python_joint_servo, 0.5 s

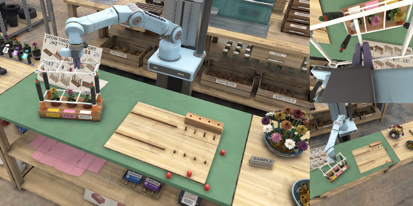R joints 18 55 -21 44 -2 92 -82, 704 -275 295, 16 6 -98, 35 -94 0, 5. Torso joints 571. Base. Camera 1703 525 1064, -73 -27 -63, -39 92 5
arm.servo_j([0.311, 0.956, -0.368, 0.774, -0.034, 1.609, -1.433])
arm.gripper.move(0.005)
torso.move(0.571)
base.move(0.000, 0.000, 0.000)

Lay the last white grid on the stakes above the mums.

arm.servo_j([0.329, 1.025, -0.366, 0.667, -0.043, 1.648, -1.422])
arm.gripper.move(0.000)
